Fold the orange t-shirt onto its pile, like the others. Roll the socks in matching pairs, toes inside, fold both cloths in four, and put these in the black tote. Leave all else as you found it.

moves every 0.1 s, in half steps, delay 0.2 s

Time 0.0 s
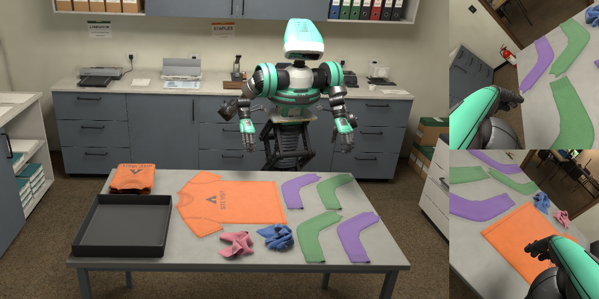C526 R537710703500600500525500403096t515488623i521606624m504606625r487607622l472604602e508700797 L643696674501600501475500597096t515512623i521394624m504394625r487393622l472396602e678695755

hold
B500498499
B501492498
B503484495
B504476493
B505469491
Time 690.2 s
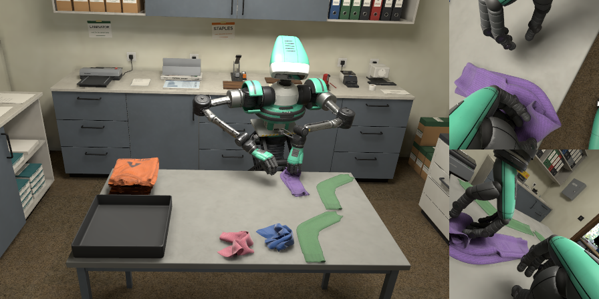C526 R564737681531593479577462449020t515529624i521565625m504565625r487565622l472568610e471677756 L596743700519589541538455581025t515473624i521434625m504433625r487433622l472431609e669686745

L511504522495500503500i500497501r500499500
L512504523i500497500r500499500l500499500
L512504523497500502500
L511504522497500502500t500501500i500497500m500498500r500499500l500499500
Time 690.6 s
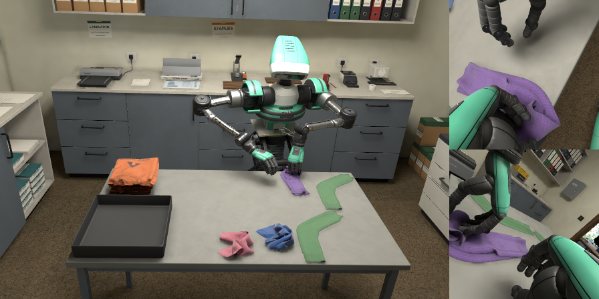C526 R564737681531593479577462449020t515529624i521565625m504565625r487565622l472568610e471677756 L598743703517591538539458582027t515474624i521432626m504432625r487432622l472430609e673686746

L509504523497500502500
L510504524496500500500i500497500m501498500r500499500l500499500
L512506523496500500500t501501500
L511506522495500503500t501502500i500496500m500497500r500498500l500498500
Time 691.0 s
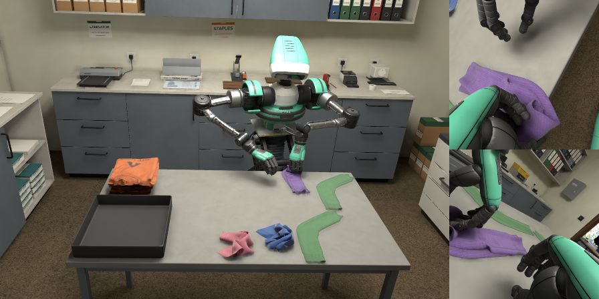C526 R564737681531593479577462449020t515529624i521565625m504565625r487565622l472568610e471677756 L600743708516592535539461584029t514475624i521431625m504431625r487431622l472429609e678687749

L509506518488500507500i500496501m500497501
L506506513480500510500t500503500i500495501m500496501r500497500l500497500
L506506510476500510500i500495501m500496501
L506508510476500510500t500503500i500494500m500495500r500497500l500497500e533506527
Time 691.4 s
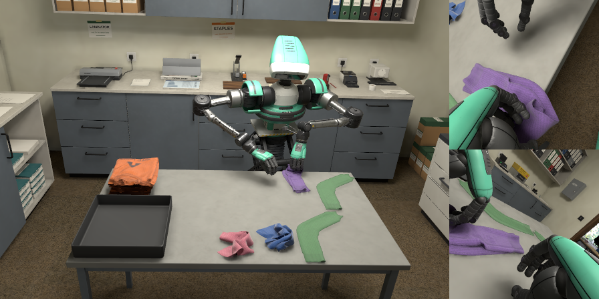C526 R564737681531593479577462449020t515529624i521565625m504565625r487565622l472568610e471677756 L602743711513595528541470586033t515476624i521429625m504429625r487429622l472427609e683687752

L505508511478500511500
L505508511480500510500t500503500i500494500m500495500r500497500l500497500
L505508511482500509500t500503500m499496500
L504508510482498509500t500504500i500495500m499494501r500496500l500496500
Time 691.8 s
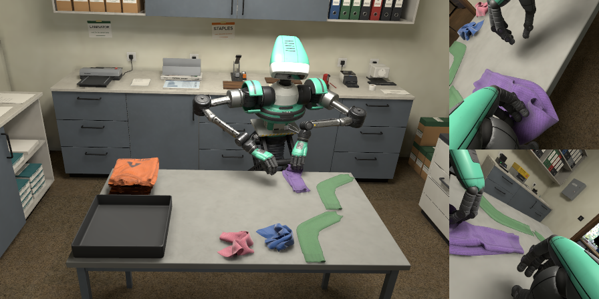C526 R564737681531593479577462449020t515529624i521565625m504565625r487565622l472568610e471677756 L602744712505599511542488590040t515479624i521424625m504425625r487426622l472424610e690689757

L504508510484498508500i500496500
L504508510486500508500t500504500i500495500m500495501r500496499l500496500
L504508507486500508500
L504508507484500508500i500498500
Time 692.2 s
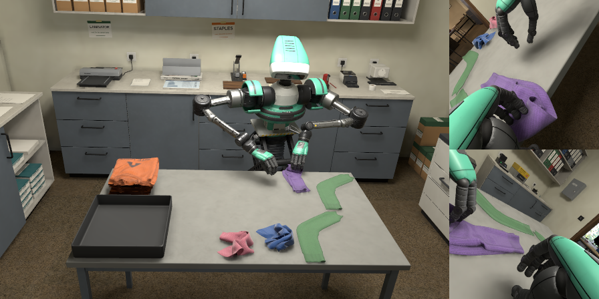C526 R564737681531593479577462449020t515529624i521565625m504565625r487565622l472568610e471677756 L603745713500600498542502591049t515483624i521419625m504419625r487422622l472420610e694692762

L502510508480500510500m501500500
L501512506475500513500i500501500m500501500
L503512505471500513500i500502500m500502500
L501512506471500513500t500501500m500501500l500499500e516530542
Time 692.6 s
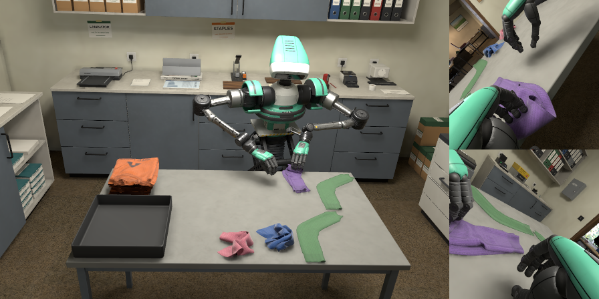C526 R564737681531593479577462449020t515529624i521565625m504565625r487565622l472568610e471677756 L603747714493599484541517589054t515485624i521417625m504417626r487419621l472418610e698695768

L500512504472500515500m500501500e513530541
L500512504472500515500t500502500r500499501l501498500e511534545
L502514503471500513500e508538547
L502514503471500513500t500499500i500503500m500503500r500502500l500502500e503536543
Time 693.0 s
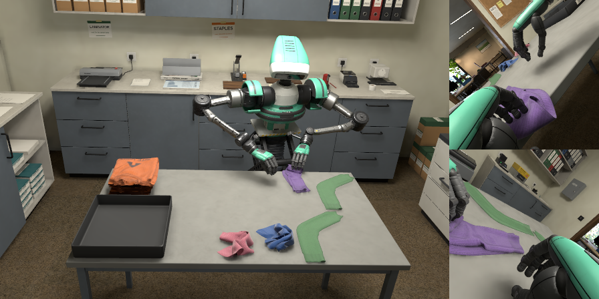C526 R564737681531593479577462449020t515529624i521565625m504565625r487565622l472568610e471677756 L603749714483592464539540583053t515486624i521418625m504418625r487420621l472417610e701702776

L499510503477500512500t500496500i500502500m500501500r500505500l500506500e499530533
L497506499482500509500t501490500i500505500m500503500
L498506497484500508500t500497500m500505500l500501500
L498504497484500508500t500494500i500504500m500503500r500504500l500502500
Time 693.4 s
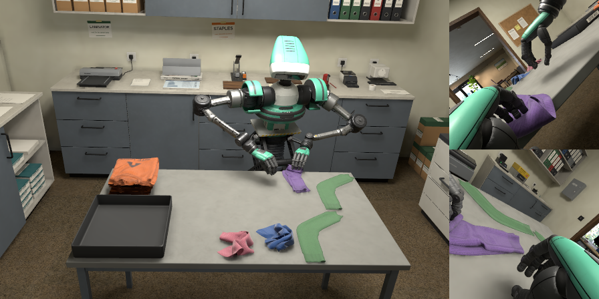C526 R564737681531593479577462449020t515529624i521565625m504565625r487565622l472568610e471677756 L603750713476581446534559573048t515483624i521420625m504419625r487422622l473421610e702710786

L498504497482500509500t499500500i500502500r500502500l500501500
L498506497480500510500t500498500i500505500m500505500r500504500l500503500
L498506497478500511500l500503500
L498504497477500512500t500497500i500505500m500505500r500504500l500503500
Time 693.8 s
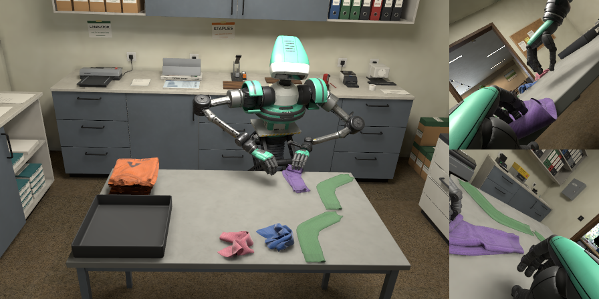C526 R564737681531593479577462449020t515529624i521565625m504565625r487565622l472568610e471677756 L602751712472573437531569566042t515479624i521423625m504422625r487425622l473422610e701713789

L498506497475500513500t500499500i500501500m500501500r500504500l500504500
L498506497475500513500t501491498i500505499m500503499r500504500l500504500
L499504498484502508500t500499500i500502500m500502500r500501500l500501500
L498502501492502502500t500496500i500503500m500502500r500503500l500503500
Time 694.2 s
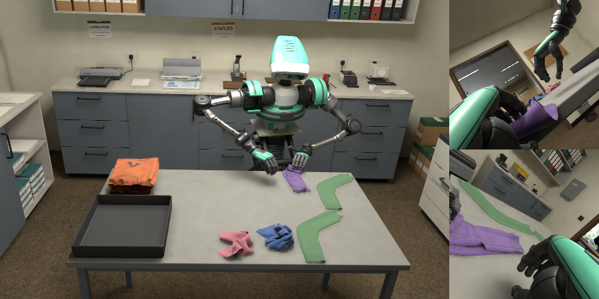C526 R564737681531593479577462449020t515529624i521565625m504565625r487565622l472568610e471677756 L602751711466556425523583551034t515476624i521427625m504427625r487429622l472428610e698720793

Lt501489498i500507499m500504499
Lt500501500i500501500m500501500r500501500l500501500
Lt499505501i500501500m500502500r500498500l500498500
Lr500498499
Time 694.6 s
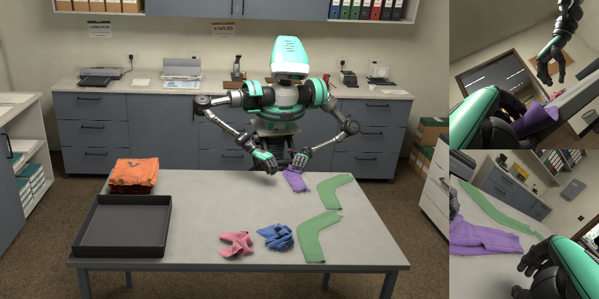C526 R564737681531593479577462449020t515529624i521565625m504565625r487565622l472568610e471677756 L601751710465553423523585548024t516468623i521430625m504429625r487431622l472430610e697720793

hold
Lt500499500m500502500r500502500l500501500
L501498502503500501500t500498500m500501500r500505500l500504500
L499496503504500500500t501492498i500504499m500502499r500505500
L499494503t500497500i500504500m500504500r500503500
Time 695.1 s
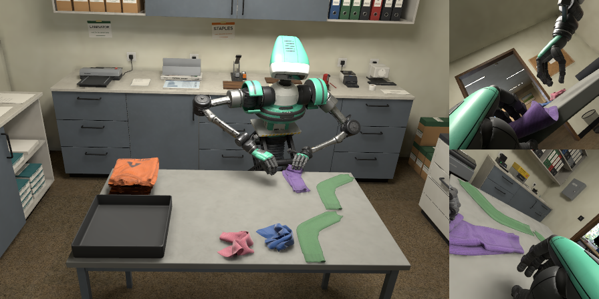C526 R564737681531593479577462449020t515529624i521565625m504565625r487565622l472568610e471677756 L602751710465553423523585548031t515475624i521429625m504429625r487430622l472429610e698720793

L499494503503502498500t500497500i500504500m500505500r500504500l500503500
L501494502505502497500i500504500r500504500
L500494500505500497500i500505500m500505500
L500496500504500500500t500498500i500502500m500501500r500504500l500503500
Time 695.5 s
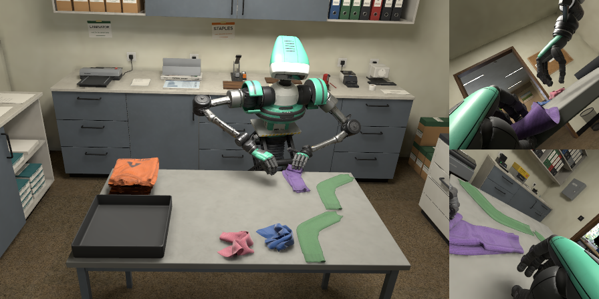C526 R564737681531593479577462449020t515529624i521565625m504565625r487565622l472568610e471677756 L602750711465555424523584550024t515471624i521432625m504432625r487433622l472432610e698719793

Lt501486496i499507498m500504498
Lt502475491i499513496m500507497r500504500l500503500
Lt502479493
Lt502487495i500509497
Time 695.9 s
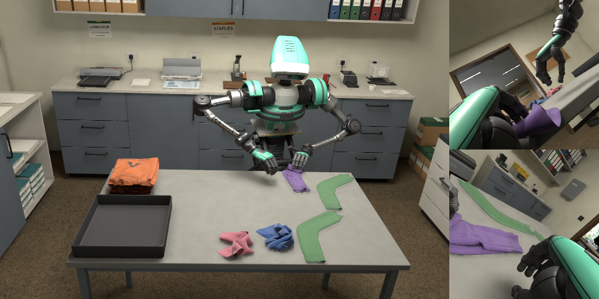C526 R564737681531593479577462449020t515529624i521565625m504565625r487565622l472568610e471677756 L602749711465557426524582552017t515467623i521435625m504435625r487437622l472436610e699719793

Lt502486495i500511497l500501500
Lt502481491i499515495m500508497r500503499l500502500
Lt503480491
Lt503479491i499516495m501509498
Lt503480491
Lt503479490m501509497r501503500l500501500
Lt503478490i500517494m500510496r501504500
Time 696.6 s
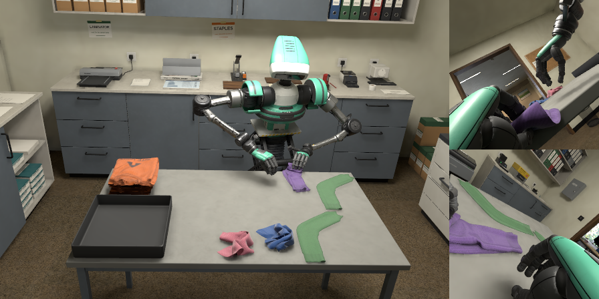C526 R564737681531593479577462449020t515529624i521565625m504565625r487565622l472568610e471677756 L602749711465557426524582552009t516460622i521436625m504436625r487439622l472439610e699719793

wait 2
Li498518494l500501500
hold
R497500499500498500500 L500498500503498498500
R493500500 L499492498510496496500i500518494
R487500498500496500500 L500486496517494494500
R483500499500494500500 L497478495523494491500
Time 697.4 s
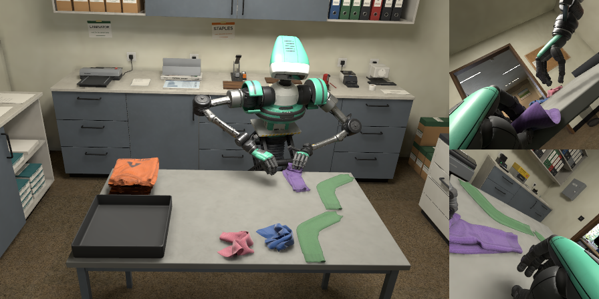C526 R564737681532593480578462450020t515529624i521565625m504565625r487565622l472568610e471677756 L602749711466558426525581553008t516460622i520436625m504436625r487440623l472441610e699719793

R480500498500494500500 L496476493526494489500t503477489m501510496
R481500500500494500500 L496474493529492489500e499474456
R486500499500494500500 L496478493529492489500r500502499
R490498499500494500500 L494480494530492488500
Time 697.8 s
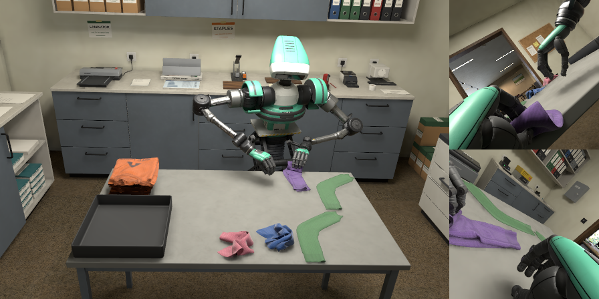C526 R561737681532593481579462452020t515529624i521565625m504565625r487565622l472568610e470677757 L601746710473571435527571565008t516460622i522437626m504437625r488441622l472441610e699716789

R494498499500494500500 L495482491530492488500l501501500
L495484491530490491500m500510497
L495486489529488494500
R501500502 L494486487529488494500t503476489i499517494r500502500
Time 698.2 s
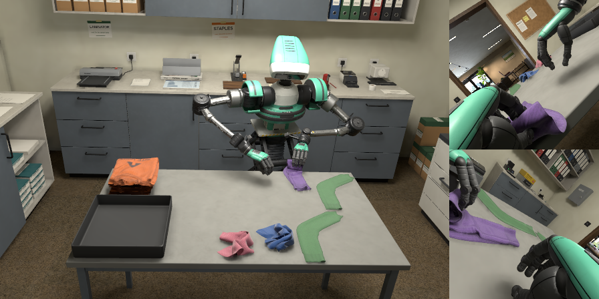C526 R558737680533593482582462456020t515529624i521565625m504565625r487565622l472568610e470677758 L601741708484586452527550582008t516460622i522437625m505437625r487442622l472442610e696710777

L494486487529488494500m500510496
L494486487529488494500t503475488i498517494r500503499l500501500e472480454
L495486484529488494500t503474488i498517494m500510496e472478454
L495488484529488494500
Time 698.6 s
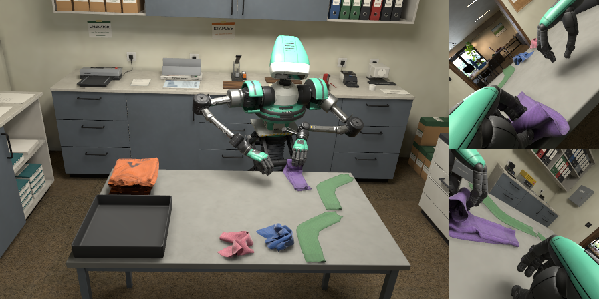C526 R558737681533593482582462456020t515529624i521565625m504565625r487565622l472568610e470677758 L600739707491594468522533592008t516461623i522438625m504438626r487442622l473442610e692708769

L495492484529488494500
L495492484529488494500m501510496
L496496486530490496500
L496498486528490497500t504472487
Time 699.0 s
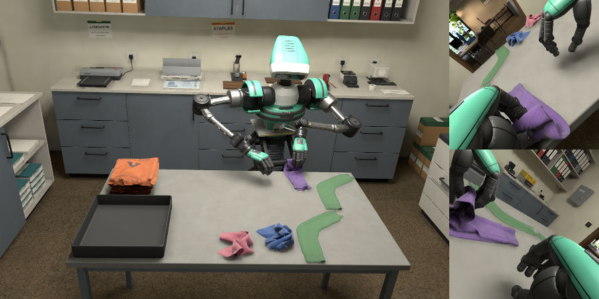C526 R558737681533593482582462456020t515529624i521565625m504565625r487565622l472568610e470677758 L599737704497599489514511598008t515462623i521439625m504439625r487443622l473443610e685705760

L498498485529488498500i499516494l500501500
L498500485531488500500
L498502485529488501500r500502500
L498504485528488499500i500516494
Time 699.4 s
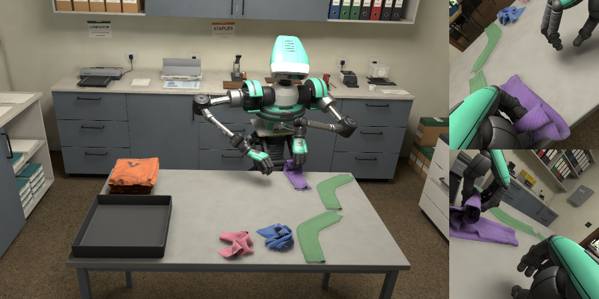C526 R558737681533593482582462456020t515529624i521565625m504565625r487565622l472568610e470677758 L599737702500599511506489599008t514463623i521440625m504440625r487444622l473443610e677703754

L498506485528490499500
L498506485529490501500
L499508487531488500500e470484481
L498508489531488500500e473474479
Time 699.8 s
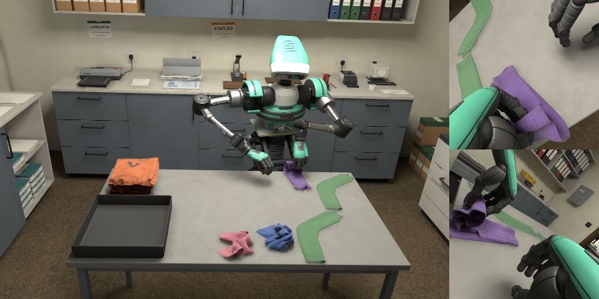C526 R558737681533593482582462456020t515529624i521565625m504565625r487565622l472568610e470677758 L598738699498595532498468595008t514463624i522441625m504440625r487444622l473444610e670702750

L498510489529488501500e475476482
L498518489528490504500e471488487
L499520491526490505500r501502499
L499518494520492502500
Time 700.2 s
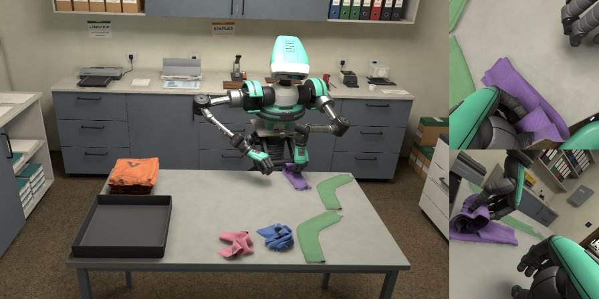C526 R558737681533593482582462456020t515529624i521565625m504565625r487565622l472568610e470677758 L597740697493584555489445583008t514463624i522441625m505440625r487444622l473444610e662697746

L501512497513496502500i498515494
hold
L500500500
hold
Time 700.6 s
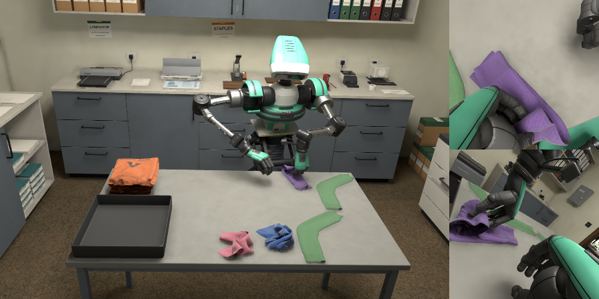C526 R558737681533593482582462456020t515529624i521565625m504565625r487565622l472568610e470677758 L597743697489575565487434574008t514463624i522441625m505440625r488445622l473444610e659698745

L500500500
hold
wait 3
L501498497492500498500t504473488i499514495m500508497r500501500
L501498494483500496500t503484494i499508497m500505498r500498500l499497500
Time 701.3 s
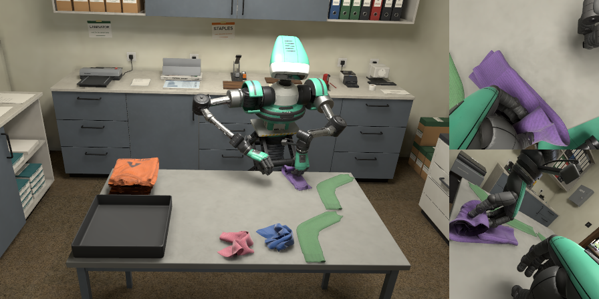C526 R558737681533593482582462456020t515529624i521565625m504565625r487565622l472568610e470677758 L597743697489576565487434574008t514463624i521441625m505440625r488445622l473444610e658698745

L500498493482500497500t501502499i500497500m500497500r500492500l500494500
L500498493483500499500t501504501m500498501r500494500
L503498493482498497500t501510500i500492500m500493500r500491500l500493500
L501498494481498495500t501506500i500496500m499496500r500497500l500494500
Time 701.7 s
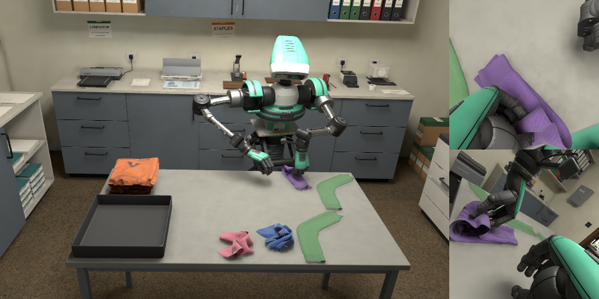C526 R558737681533593482582462456020t515529624i521565625m504565625r487565622l472568610e470677758 L597743695490582556486443581012t514466624i521439625m504438625r488440622l472440610e661698746

L501498494481500495500t501510500i500492501m500493500r500493500l500490500
L501496494482500497500t500503500i500498500m500498500r500497500l500495500
L500496493483500499500t500506500i500494500m500494500r500492500l500492500
L503498493485500498500t500501500i500498500m500498500r500497500l500497500
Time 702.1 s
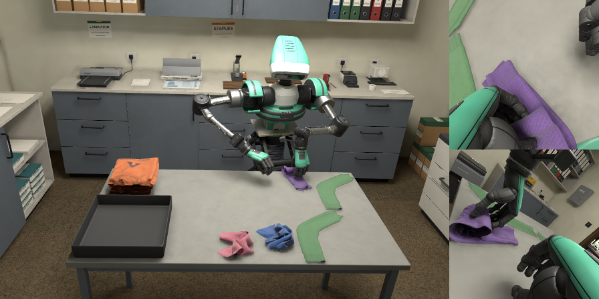C526 R558737681533593482582462456020t515529624i521565625m504565625r487565622l472568610e470677758 L598743693492589545484454587026t515474624i521433625m504433625r488434622l473432610e664698747

L503500493486500497500t500506500i500493500m500493500r500493500l500492500
L500500493489500497500t500506500i500494500m500494500r500494500
L500498496t500505500
hold
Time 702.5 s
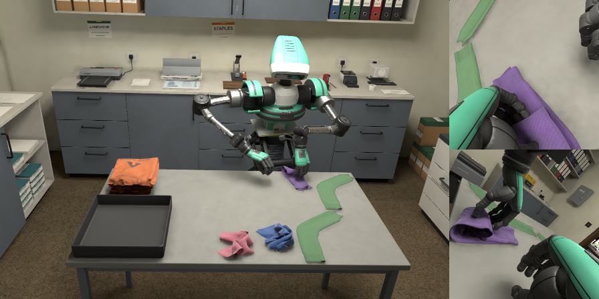C526 R558737681533593482582462456020t515529624i521565625m504565625r487565622l472568610e470677758 L598743691494594533484466593039t515480624i521426625m504426625r487426622l472423610e666698747

hold
hold
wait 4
L499496503489500497500t500499500i500501500m500501500r500501500
L499492506476500496500i499500500r500502500l500501499
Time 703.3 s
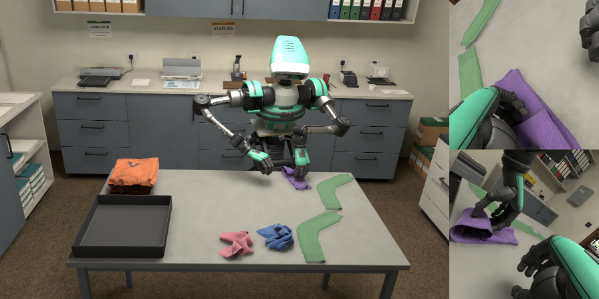C526 R558737681533593482582462456020t515529624i521565625m504565625r487565622l472568610e470677758 L598743691494595532484467593046t515484624i521423625m504423625r487422622l472421610e666698747

L500490507472500496500t500495500i500502500r500506500l500505499
L500490507472500496500t500499500m500501500r500501500l500500499e520496506
L499492506474500495500l500499500
L499492506472500493500
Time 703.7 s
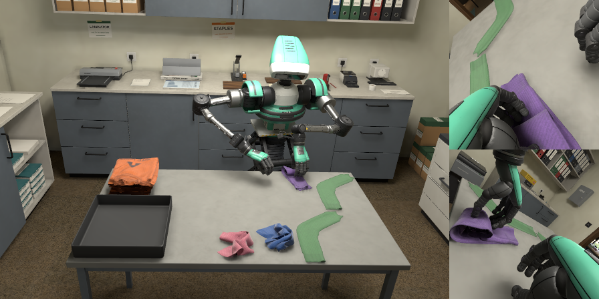C526 R558737681533593482582462456020t515529624i521565625m504565625r487565622l472568610e470677758 L598741691497599516483483597043t515481624i521424625m504424625r487426622l472424609e669699749

L499494506471500494500
L500494507471500494500t500501500i500499500r500499500
L500492507472500496500
L499492506472500496500t500501500m500499500r500499500l500499500
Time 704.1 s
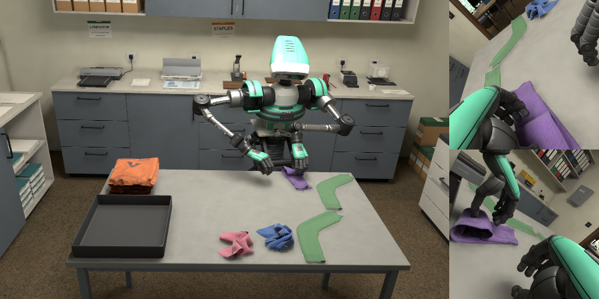C526 R558737681533593482582462456020t515529624i521565625m504565625r487565622l472568610e470677758 L598740691501600495483505598043t515482624i521424625m504424625r487424622l472422609e673698750

L499494506472500493500i500499500
L499494506472500493500t500502500i500498500m500498500r500498500l500498500e502496499
L499494506474500495500
L499494506476500496500t500499500i500501500m500501500r500502500l500502500
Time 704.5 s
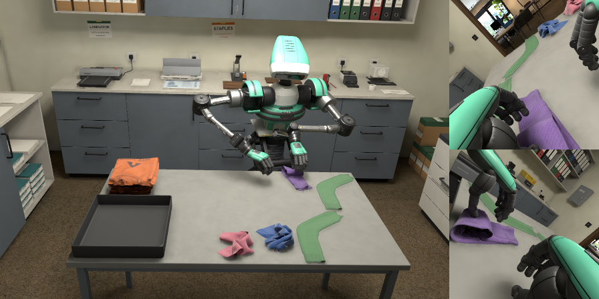C526 R558737681533593482582462456020t515529624i521565625m504565625r487565622l472568610e470677758 L598738692505596471484529594045t515483624i521423625m504423625r487423622l472421609e674699751

L500498507482500497500t500494500i500503500m500502500r500507500l500507500
L498500508487500498500t500498500i500502500r500502500l500503500
L499502510489498497500t500499500r500504500l500503500
L499502510486498497500t501492499i500505500m500503500r500504500l500503500
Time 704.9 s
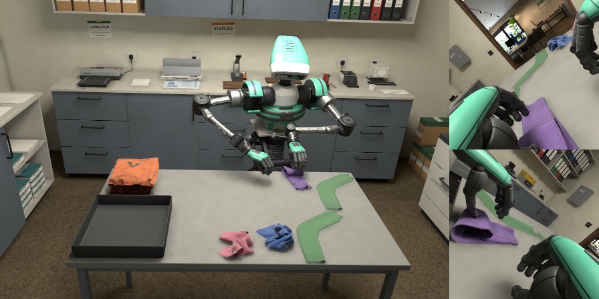C526 R558737681533593482582462456020t515529624i521565625m504565625r487565622l472568610e470677758 L598737692507591459485542590042t515481624i521424625m504424625r487426622l472425609e675699751

L499500510485500498500t500499500i500502500r500503500l500503500
L497500511485500498500t500496500i500505500m500505500r500505500l500505500
L497502511482500497500t500498501i500505500m500505500
L497502511483500496500i500505500m500505500l500503500e494500499
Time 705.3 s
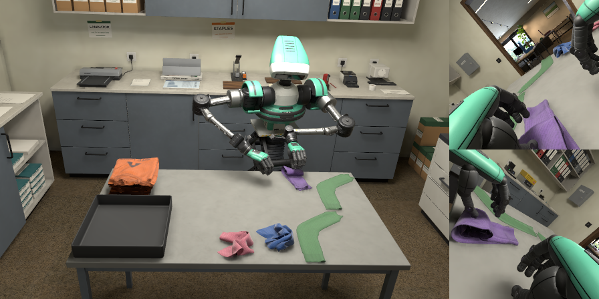C526 R558737681533593482582462456020t515529624i521565625m504565625r487565622l472568610e470677758 L597737694509585448485552584035t515478624i521428625m504428625r487430622l472428609e674701752

L499502506499500498500t500496500i500504500m500505500e499494498
L500500500515500502500t500493498i500504499m500502499r500504500l500505500e504494500
L502500499524500504500t501485496i500508498m500504499r500505500l500505500
L500500500526500505500t500499500i500501500m500501500r500502500l500502500
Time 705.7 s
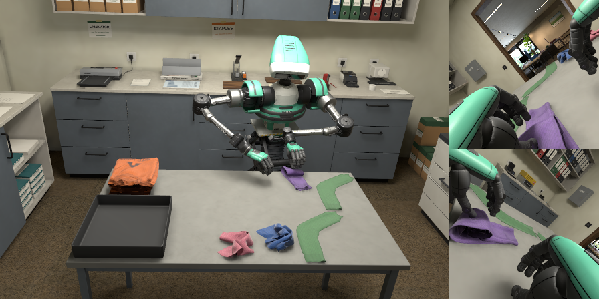C526 R558737681533593482582462456020t515529624i521565625m504565625r487565622l472568610e470676758 L597737695510584447485554583024t515472624i521434625m504434625r487434622l472432609e674701752

L500500500528500507500t500499500i500501500m500501500r500503499l500502500
L500500500528500507500t499507502i500496501m500499501r500498500l500498500
L501500497528500504500i500498500r500497500l500497500
L501500497528500504500i500499501r500497500e500490496
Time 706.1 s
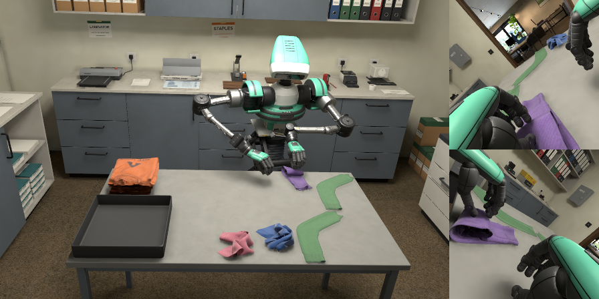C526 R558737681533593482582462456020t515529624i521565625m504565625r487565622l472568610e470676758 L597738696506593465483536592018t515468623i521436625m504435625r487437622l472435609e674701752

L499500498529502506500m500501500
L499500498528502507500m500500499r500499500
L502504499526500505500
L502504499526500505500t500501500i500499500m500499500r500499500
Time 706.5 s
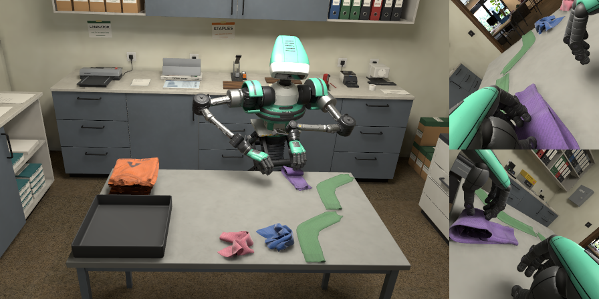C526 R558737681533593482582462456020t515529624i521565625m504565625r487565622l472568610e470676758 L597739696503599483483517597022t515472624i521435626m504435626r487434622l472432609e674699751

L501502497526500505500
L501502497526500505500t500502500i500497499m500498500r500498500l501498500
L502504499528500504500i500498500
L500506500529500506500t500502500i500497500m500498500r500498500l500497500
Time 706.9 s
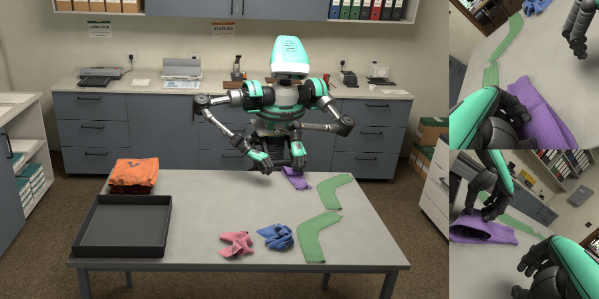C526 R558737681533593482582462456020t515529624i521565625m504565625r487565622l472568610e470676758 L597739697499600503483497598024t515473624i521434626m504434625r487433622l472432609e673700751

L499508498526500505500t500502500m500498500r500498500
L501510497526500505500t500503500i500497500m500497500r500497500l500497500
L502510499524500504500t500503500i500497500m500497500r500497500l500497500
L500508500521500504500i500497500e490496492
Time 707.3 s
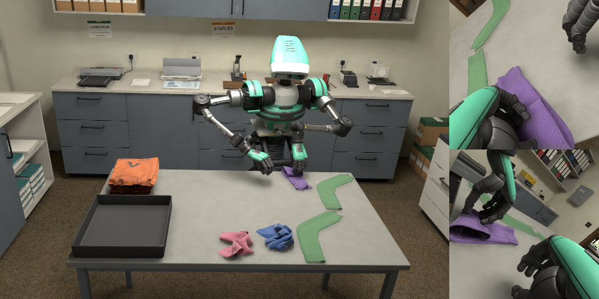C526 R558737681533593482582462456020t515529624i521565625m504565625r487565622l472568610e470676758 L597741697495596526483473595029t515475624i521431625m504431625r487430622l472429609e669700749

L500506500513500502500e494494494
Li500498500
hold
hold
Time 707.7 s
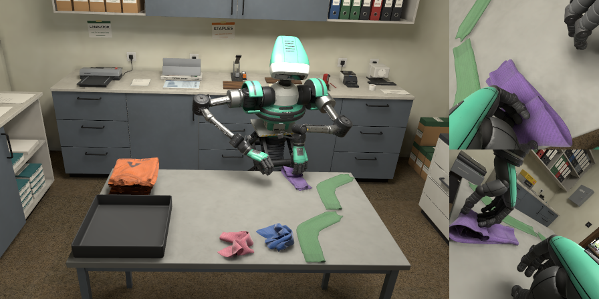C526 R558737681533593482582462456020t515529624i521565625m504565625r487565622l472568610e470677758 L597742697494593536484463592033t515477624i521429625m504429625r487429622l472426609e668699748

Lm500499501
L499500503i500498501r500499500
L499500510
L498502520497500499500t500501500i499497500m500499500l500499500
L496504524m500499500
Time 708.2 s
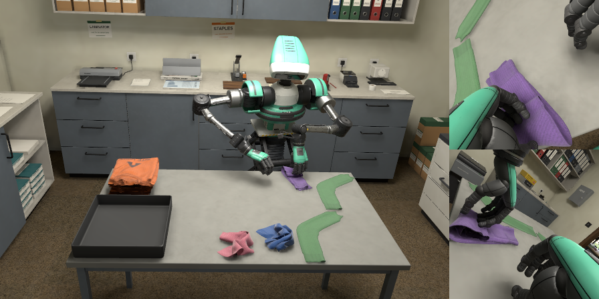C526 R558737681533593482582462456020t515529624i521565625m504565625r487565622l472568610e470677758 L597742698494593536484464592034t515477624i521428625m504428626r487428622l472426609e668699748

L496502524497500499500m500499500r500499500l500499500
L497502525497500499500t501501500
L497504525497500499500t501501500m500499500l500499500
L497504525497500499500i501499501
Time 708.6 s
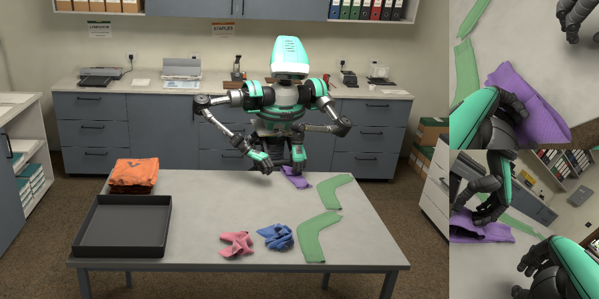C526 R558737681533593482582462456020t515529624i521565625m504565625r487565622l472568610e470677758 L596742702494594534484466593036t514478624i520426625m504427625r487427622l472425609e670701750

L496502524497500499500t500501500m500499500r500499500l500499500
L496502524497500499500m500499500
L496504524497500499500t500501500i500499500m500498500r500499500l500499500
L497504525t500501500m500499500
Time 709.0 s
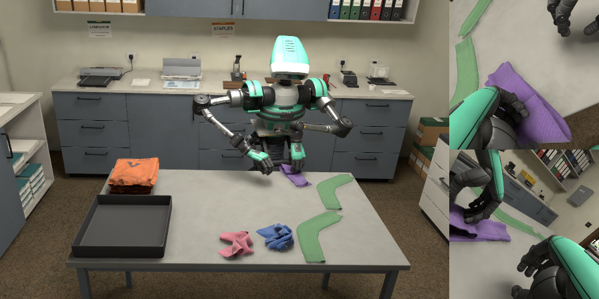C526 R558737681533593482582462456020t515529624i521565625m504565625r487565622l472568610e470677758 L595742707494595531484468593038t515479624i521426626m504426625r487427622l472425609e671702751

L497504525496500498500t500503500i500497500m500497500r500498500l500498500
L498506520486500497500i500497500
L498506515476500496500t500503500i500496500m500496500r500497500l500497500
L497508514474500495500t500503500i500496499m500496500r500497500l500497500
